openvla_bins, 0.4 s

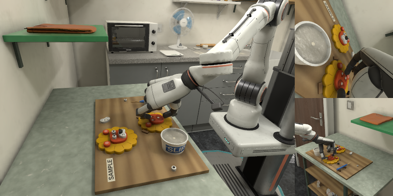R 32 73 683, -14 57 81, -98 6 -21, 28, tips 23 32 157, 24 98 156, 9 64 89, -15 61 79, -31 60 72. Base. Camera 391, 4 -90 -43

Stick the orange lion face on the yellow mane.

128 130 129 128 128 128 55 126 120 133 127 136 130 128 128 128 128 128 128 128 128 128 128 128 128
